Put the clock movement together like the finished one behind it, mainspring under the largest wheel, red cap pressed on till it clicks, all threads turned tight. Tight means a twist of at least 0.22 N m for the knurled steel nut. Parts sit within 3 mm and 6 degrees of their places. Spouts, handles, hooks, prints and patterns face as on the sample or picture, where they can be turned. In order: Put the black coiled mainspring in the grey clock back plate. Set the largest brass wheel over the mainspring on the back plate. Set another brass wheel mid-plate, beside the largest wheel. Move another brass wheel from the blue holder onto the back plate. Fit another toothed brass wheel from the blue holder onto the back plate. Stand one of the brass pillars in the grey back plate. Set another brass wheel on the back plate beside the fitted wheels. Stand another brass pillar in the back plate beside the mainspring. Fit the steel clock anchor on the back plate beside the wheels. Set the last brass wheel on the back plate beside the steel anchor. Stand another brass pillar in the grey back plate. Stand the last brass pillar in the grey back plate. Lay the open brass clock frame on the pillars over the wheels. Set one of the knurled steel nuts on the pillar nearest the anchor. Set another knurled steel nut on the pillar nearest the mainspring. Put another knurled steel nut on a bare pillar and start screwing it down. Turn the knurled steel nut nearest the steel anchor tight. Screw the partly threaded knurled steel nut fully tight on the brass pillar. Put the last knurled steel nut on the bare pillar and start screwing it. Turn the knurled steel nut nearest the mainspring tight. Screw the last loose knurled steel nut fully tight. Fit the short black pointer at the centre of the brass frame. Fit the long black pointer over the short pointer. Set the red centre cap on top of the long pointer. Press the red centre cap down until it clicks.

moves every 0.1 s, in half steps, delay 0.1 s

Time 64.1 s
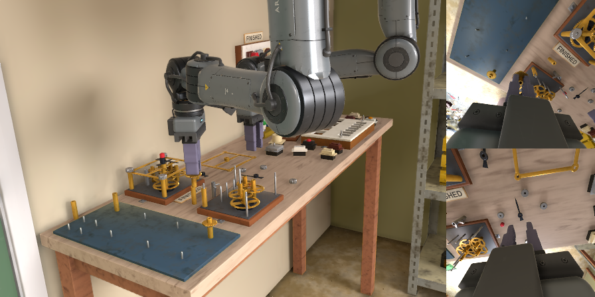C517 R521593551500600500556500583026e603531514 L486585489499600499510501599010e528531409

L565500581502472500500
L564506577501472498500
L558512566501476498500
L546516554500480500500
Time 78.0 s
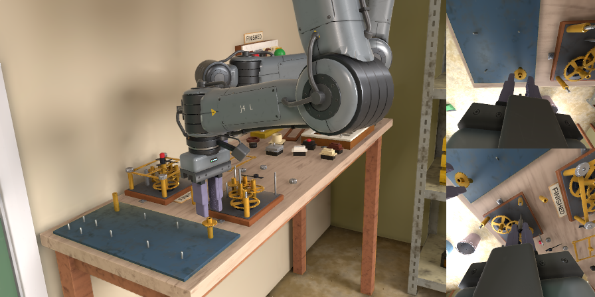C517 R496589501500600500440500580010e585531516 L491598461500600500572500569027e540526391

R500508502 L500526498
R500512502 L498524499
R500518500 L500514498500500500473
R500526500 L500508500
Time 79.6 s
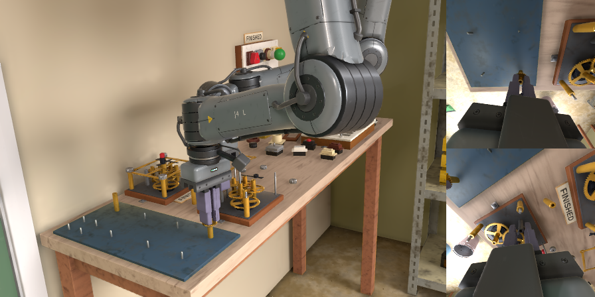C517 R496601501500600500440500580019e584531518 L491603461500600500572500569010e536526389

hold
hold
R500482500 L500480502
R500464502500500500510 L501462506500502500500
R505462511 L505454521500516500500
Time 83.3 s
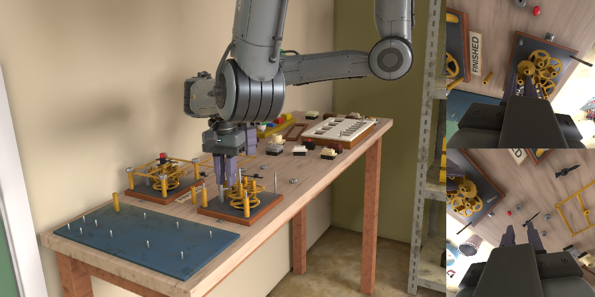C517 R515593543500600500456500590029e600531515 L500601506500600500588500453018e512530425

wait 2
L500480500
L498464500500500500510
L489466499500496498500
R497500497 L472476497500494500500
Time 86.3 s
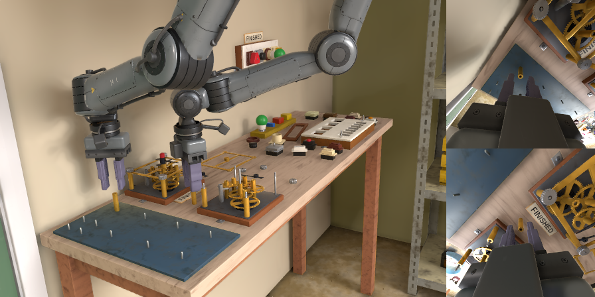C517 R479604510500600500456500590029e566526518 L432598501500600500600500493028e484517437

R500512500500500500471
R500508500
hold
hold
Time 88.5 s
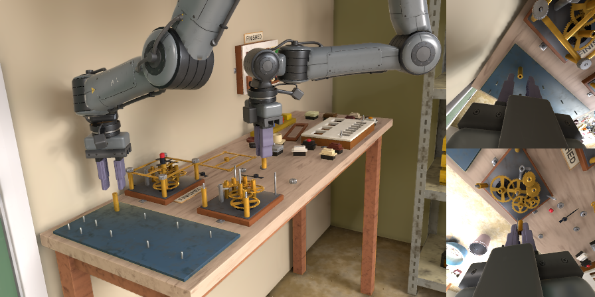C517 R526585508500600500456500590011e615529518 L432598501500600500600500493028e484517438

R515508501
R504502501
R500500500
hold
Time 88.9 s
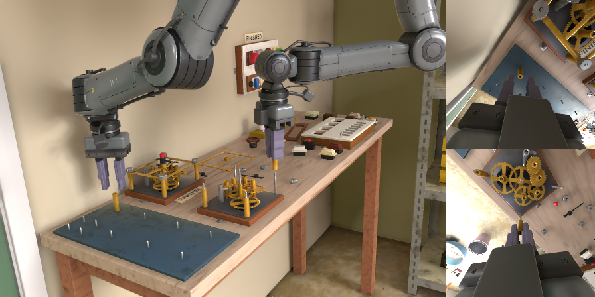C517 R530586508500600500456500590011e620527519 L432598501500600500600500493028e484517438

hold
R500504500 L500514500
R500510502 L500528500
R500514502 L500526500
R500516500 L499518502
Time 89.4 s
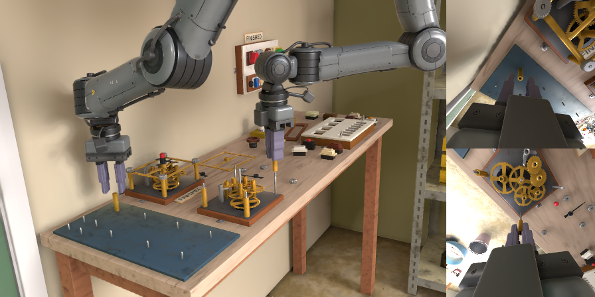C517 R530587508500600500456500590011e620527520 L432602501500600500600500493028e483516438

R500524500 L500516502
R500534500 L500514500500500500472
R500538500 L500508500
R500538500 L500504500
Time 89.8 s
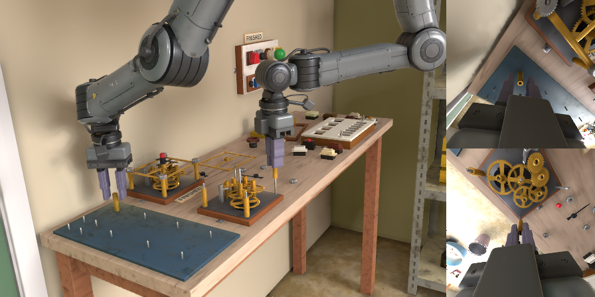C517 R530594508500600500456500590011e619528522 L432605501500600500600500493028e482516439

R500536500
R500534500
R500526500
R500516500500500500510
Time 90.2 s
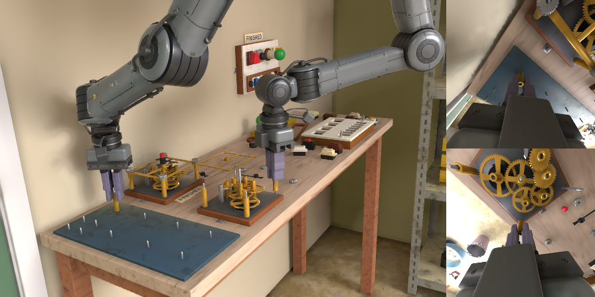C517 R530601508500600500456500590011e618528523 L432605501500600500600500493012e482516439

R500506500500500500509
hold
hold
hold
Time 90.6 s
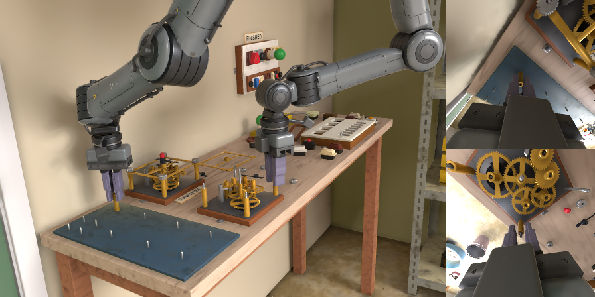C517 R530603508500600500456500590021e617528523 L432605501500600500600500493011e482516439

hold
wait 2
R500478500 L500474502
R500458502 L505448503
R498456507 L518438506
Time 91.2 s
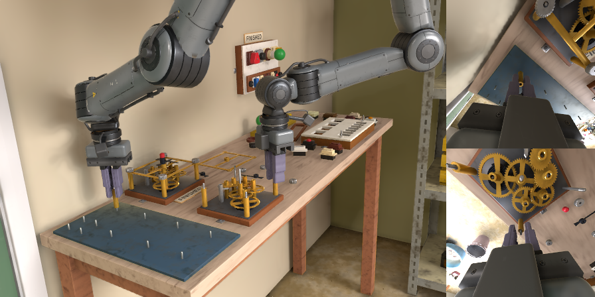C517 R530599508500600500456500590020e618528523 L432601501500600500600500493011e483516438

R494462516500500500512 L538440511
R485472539 L564446519
R477484565500502500500 L587456526
R471496583 L600470531
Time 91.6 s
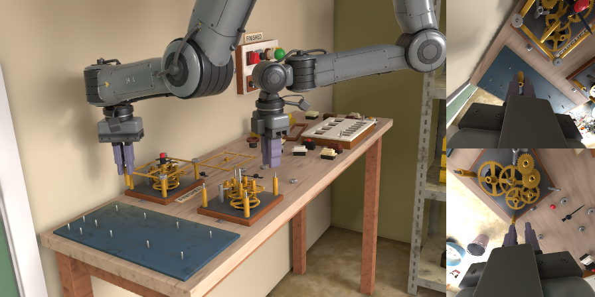C517 R527592516500600500457500590032e617528517 L445588505500600500600500493011e496523439

R467502591500502500500 L605478534
R464506595 L605484534
R462510596502504500500 L605490534
R462514596 L607494533
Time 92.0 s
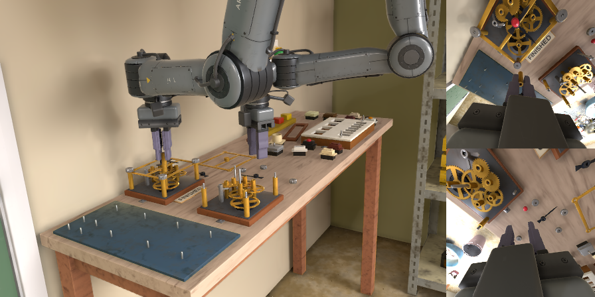C517 R521593534500600499458500591032e609530513 L465584511500600500600500493011e508526440

R464514595 L605496534
R466516595500502500500 L605500534
R463518593500504500500 L603504532
R463520593 L594506530
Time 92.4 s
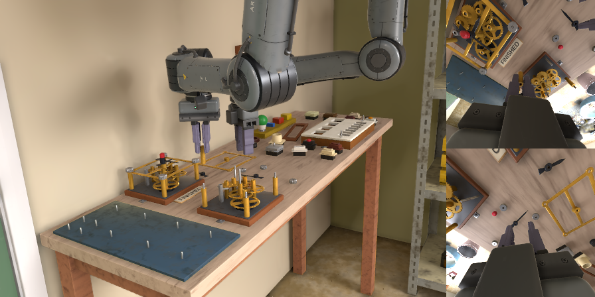C517 R513597555500600499460501591032e595531518 L489583519500600500600500493011e518527439

R464522595502502501500 L580510525
R466524595 L558512519
R467526591500502500500 L538512511
R470526578500504500500 L516508506
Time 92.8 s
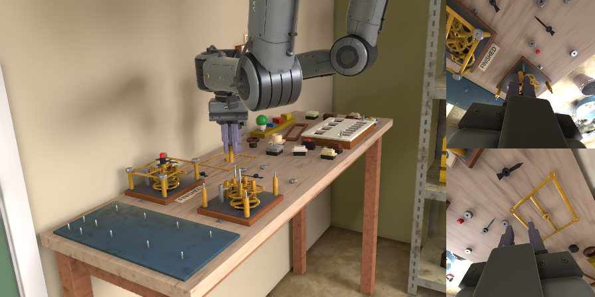C517 R505602576500600500461500592032e582529530 L505586524500600500600500493011e521528439

R477524563
R484524545
R490520527
R497512511
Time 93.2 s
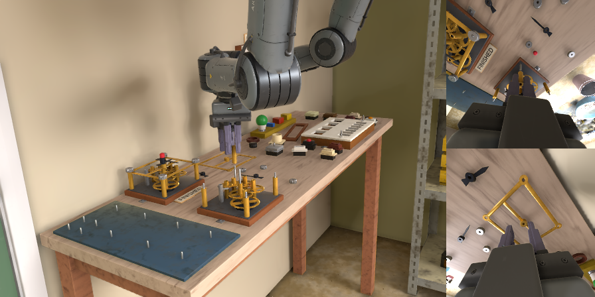C517 R500608589500600500462501593032e571524543 L506586524500600500600500493011e521528440

hold
hold
R500500500
hold
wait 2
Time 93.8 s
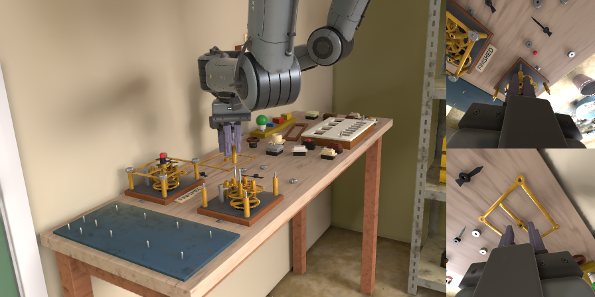C517 R500608589500600500462500593032e571524543 L506586524500600500600500493011e521528440

R500514500 L501504498
R500526500 L501508498
R502524500 L500512498
R500514500500500500468 L498516500
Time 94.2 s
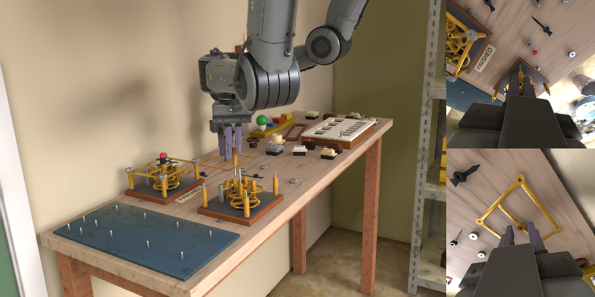C517 R500612589500600500462500593032e570523544 L506588524500600500600500493011e520528439

R500508500 L500526500
R500504500 L500534500
L500538500e470496503
L500538500
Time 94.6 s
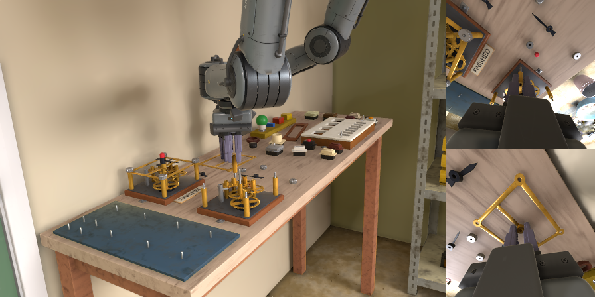C517 R500613589500600500462500593016e569523545 L506595524500600500600500493011e515527439

L500536500
L500534500
L500526500
L500516500500500500510
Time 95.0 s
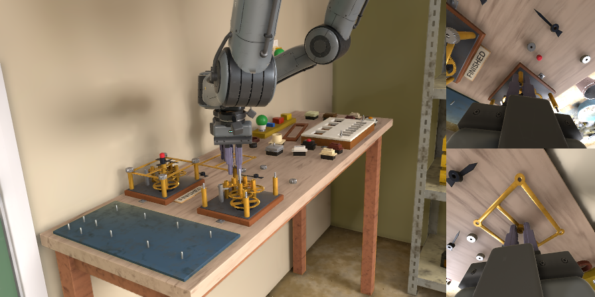C517 R500613589500600500462500593016e569523545 L506602524500600500600500493011e511526440

L500506500500500500509
hold
hold
hold
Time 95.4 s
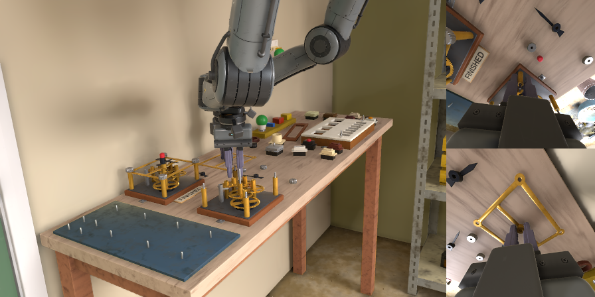C517 R500613589500600500462500593016e569523545 L506603524500600500600500493021e511526440

hold
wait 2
R501476496 L500476500
R501452485 L500456500
R503436462 L496456493500494500500
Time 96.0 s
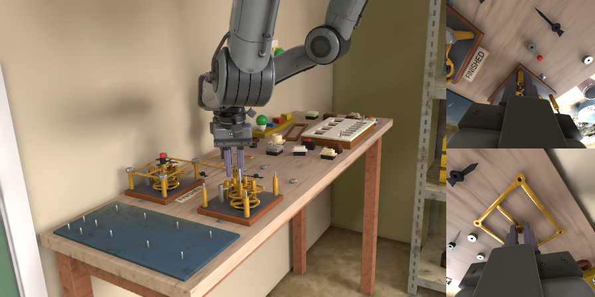C517 R500610589500600500462500593016e572524542 L506599524500600500600500493020e513527440

R506432439 L483466482500482500517
R507440420500498500500 L463472460500462500500
R509452409 L444478442500444500500
R509462403 L431484428498432500500
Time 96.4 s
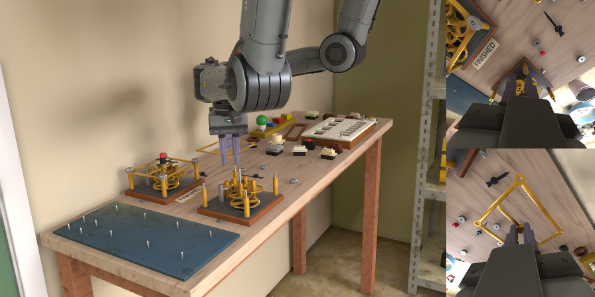C517 R501597577500600500462500592016e578528532 L502592520500600500600500508020e518529435

R510468399500498498500 L425486422498426500500
R510472399 L423488422500422500500
R510478397498498500500 L423490420500422500500
R510482397 L423494420500422502500
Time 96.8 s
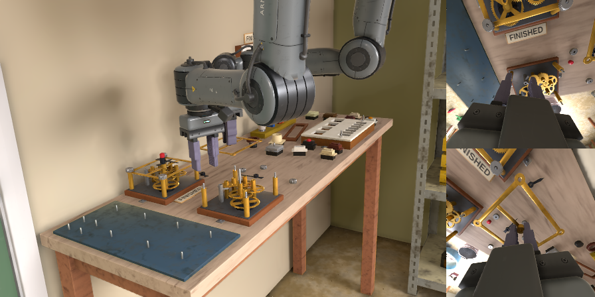C517 R504590555500600501461500592016e586531521 L486589503501600500580499560037e524531425

R510484397500498500500 L423496422499422502500
R510488399 L423498422498422500500
R510490399500498500500 L421498423500422500500
R510494397 L423502420500424500500
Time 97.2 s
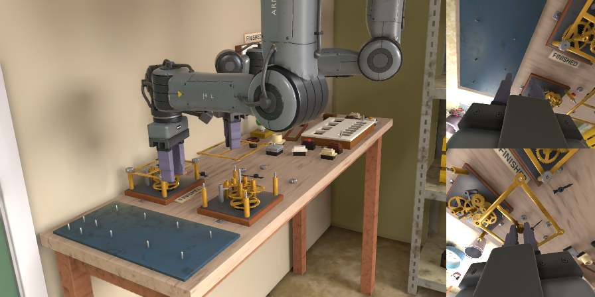C517 R506586532500600501460499592016e594531516 L468588486500600500532500595037e527531419

R510496397498498500500 L423506422500424502500
R509500409 L431512430499432502500
R508504424500498498500 L442516442498442500500
R505506445 L459520461500460500500
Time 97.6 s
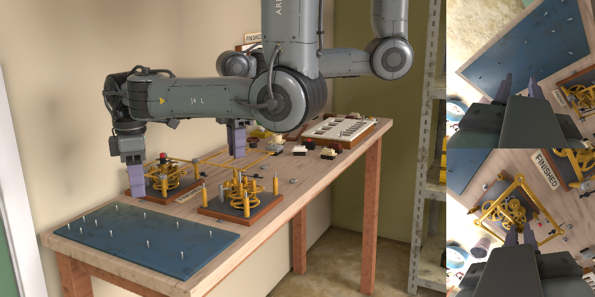C517 R508586508500600500459500591016e598531516 L451590467500600500471500596037e525531417

R502508465 L476522477500476502500
R502506483 L489514490
L497504497498498500500
hold
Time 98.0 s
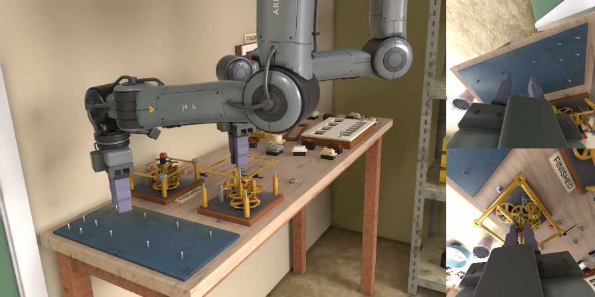C517 R509587501500600500458500591016e597531517 L446593462500600500456500590037e524531417

L500500502500500500500
hold
hold
hold
R500504502
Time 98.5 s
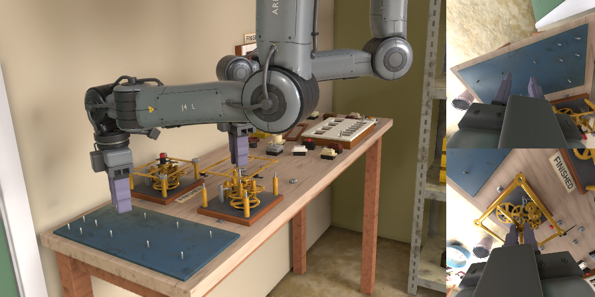C517 R509587502500600500458500591016e597531517 L446593462500600500456500590037e524531417

R500508502
R500512502
R498516500
R500522500
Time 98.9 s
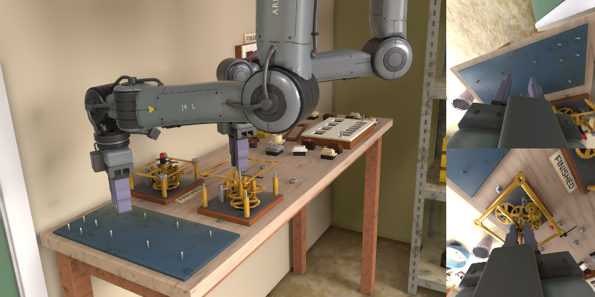C517 R509589502500600500458500591016e597531517 L446593462500600500456500590037e524531417

R500526500
R500530500
R500528500
R500520500
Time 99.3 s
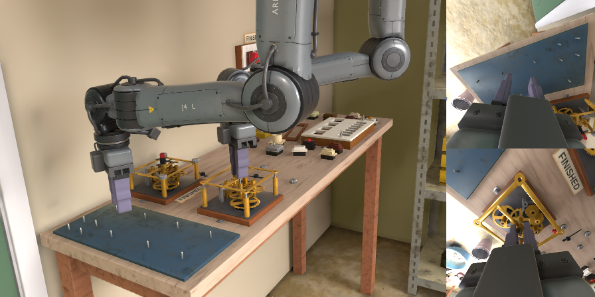C517 R508596502500600500458500591016e596531518 L446593462500600500456500590037e524531417

R500514500500498500510
hold
hold
hold
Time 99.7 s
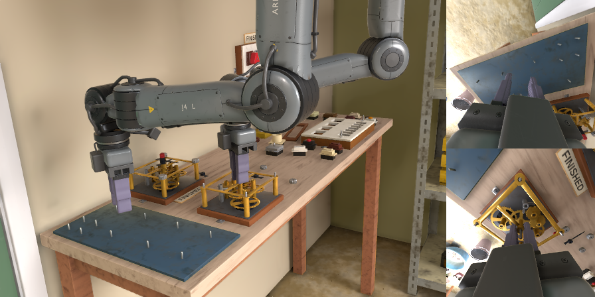C517 R508598502500600500457500590020e596531519 L446593462500600500456500590037e524531417

hold
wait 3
R500478502
R501454504500500502511
R501450512
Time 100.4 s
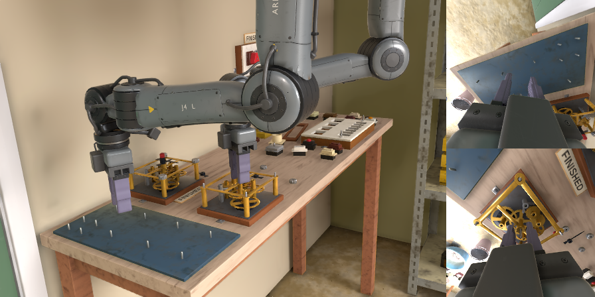C517 R508596502500600500457500590026e596531519 L446593462500600500456500590037e524531417

R503456528500496500500
R501470555500490498500
R503486580500486498500
R504504592500484500500
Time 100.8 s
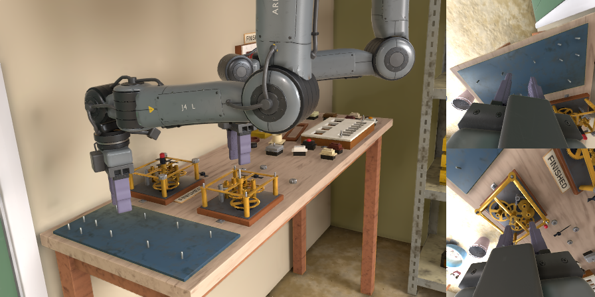C517 R509586511500600500453500588037e599531515 L446593462500600500456500590037e524531417

R505516596500484500500
R505526598500484500500
R503530596500484500500
R503534594502484500500
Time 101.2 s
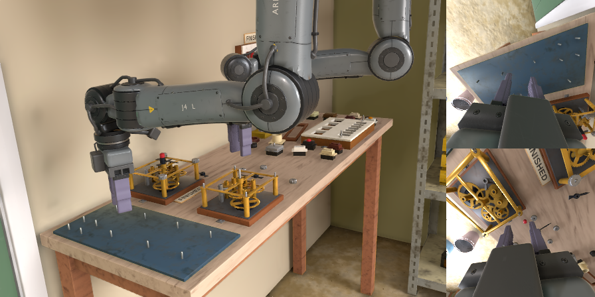C517 R510590532500600499442501582037e597531515 L446593462500600500456500590037e524531417

R504538592502484501500
R506542589500484502500
R505546585500486500500 L500500500
R501544572500488500500
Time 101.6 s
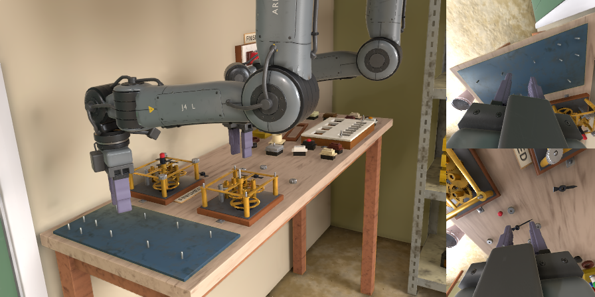C517 R511598550500600500434500575037e594531520 L446593463500600500456500590037e524531417

R502542557502490500500
R503536536502494500500
R503528520
R499514506
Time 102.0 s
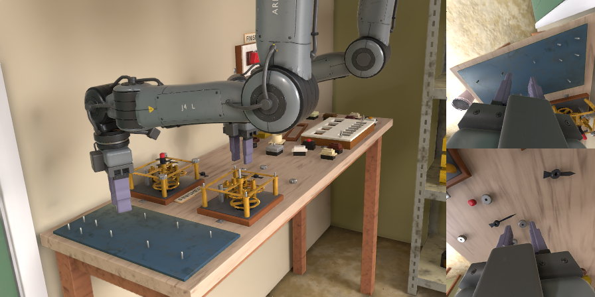C517 R512607563500600500428500570037e590530529 L446593463500600500456500590037e524531417

R500504500
hold
hold
hold
R500514500
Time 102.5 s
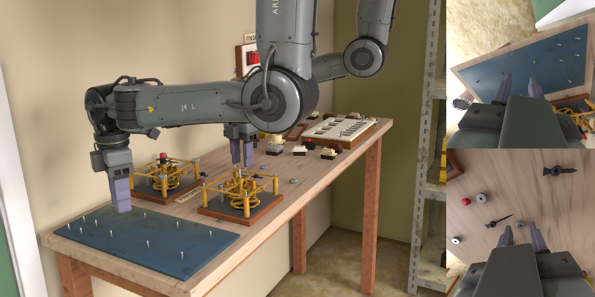C517 R512609563500600500428500570037e590530530 L446593462500600500456500590037e524531417

R500526502e497500503
R500522502e499500502
R500514498500498500463
R500508500
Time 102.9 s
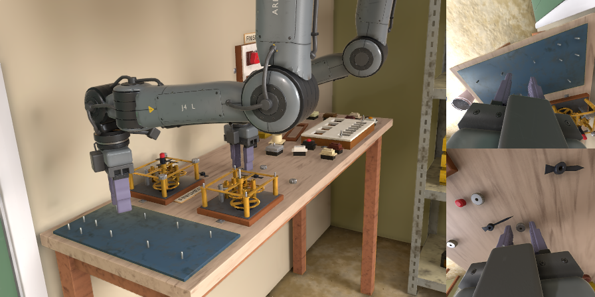C517 R512613563500600500428500570037e589530531 L446593462500600500456500590037e524531417

hold
hold
R500500500
hold
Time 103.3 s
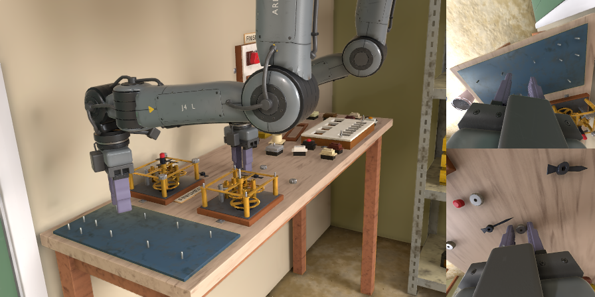C517 R512614564500600500428500569020e589530531 L446593462500600500456500590037e524531417

hold
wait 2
R496476493
R493452479
R482444451
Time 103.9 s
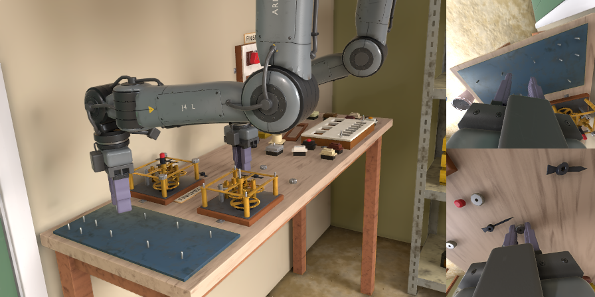C517 R511612563500600500428500569019e590530531 L446593463500600500456500590037e524531417

R473446424
R467452409
R466462403
R463470402
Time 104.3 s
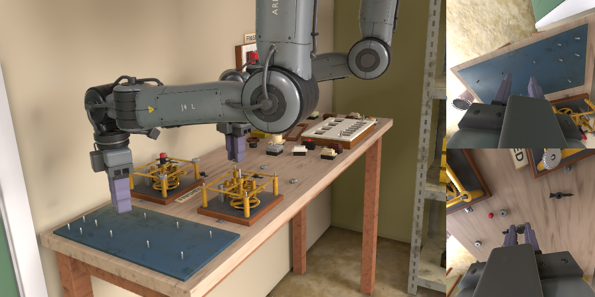C517 R506600548500600500428500569019e590531523 L446593462500600500456500590037e524531417

R463474400
R463478398
R463484398
R463488398
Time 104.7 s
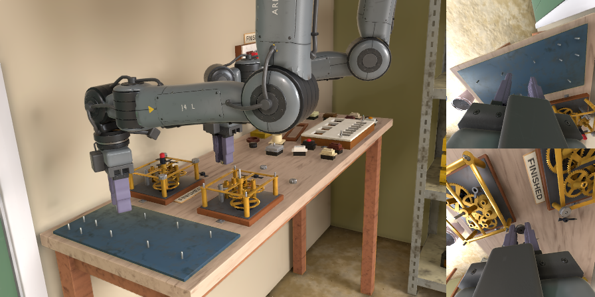C517 R498594526500600501428500569019e587531520 L446593462500600500456500590037e524531417

R463490400
R467494409
R473498422
R480504443
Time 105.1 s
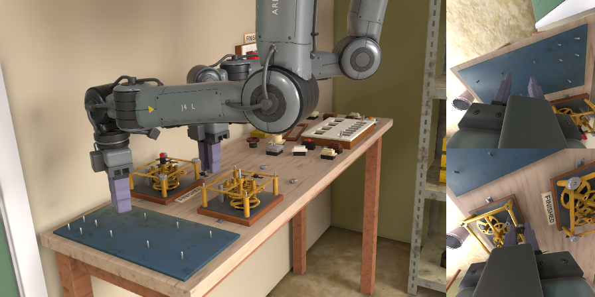C517 R490592505500600501428500569019e579530517 L446593462500600500456500590037e524531417

R485508463
R494506483
hold
hold
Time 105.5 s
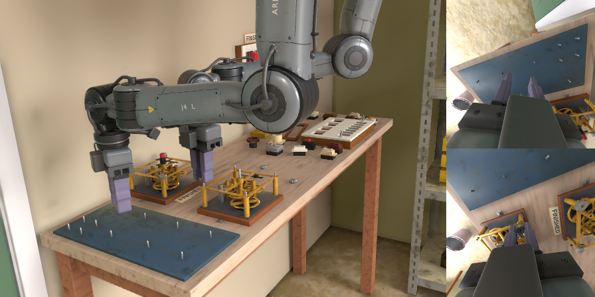C517 R487593496500600500428500569019e574529515 L446593462500600500456500590037e524531417

hold
R500500500
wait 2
R499504502
R499508502
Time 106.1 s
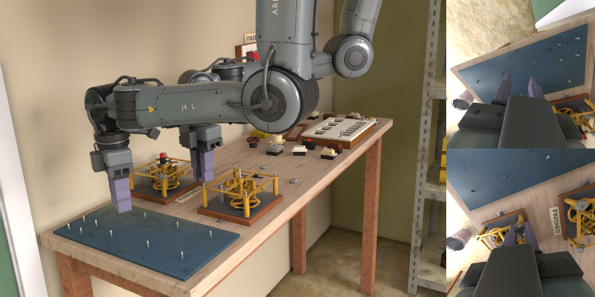C517 R487594496500600500428500569019e574529515 L446593462500600500456500590037e524531417

R500510500
R500510500
R500512500
R500512500500500500510
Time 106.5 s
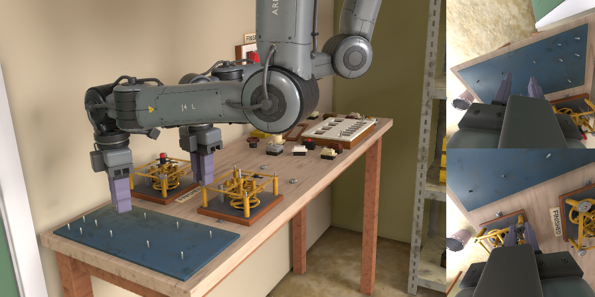C517 R487596496500600500428500569019e574529515 L446593462500600500456500590037e524531417

R500508500500500500509
hold
hold
hold
